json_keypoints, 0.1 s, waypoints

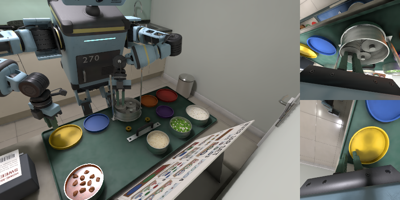R 352 -336 54, 0 1 -100, 85 52 1, 18. L 391 -23 77, 44 -24 -87, 49 87 0, 14. Base. Camera 953 -313 572, -60 53 -59, 61 79 9
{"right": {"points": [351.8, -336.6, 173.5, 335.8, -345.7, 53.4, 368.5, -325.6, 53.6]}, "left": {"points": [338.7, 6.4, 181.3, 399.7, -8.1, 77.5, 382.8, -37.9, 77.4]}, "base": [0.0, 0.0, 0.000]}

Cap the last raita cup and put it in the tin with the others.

{"right": {"points": [351.0, -336.1, 173.0, 335.4, -345.7, 52.9, 368.2, -325.6, 53.2]}, "left": {"points": [338.2, 6.2, 172.4, 396.0, -13.9, 68.7, 386.3, -31.3, 68.6]}, "base": [-0.3, 0.0, 0.000]}
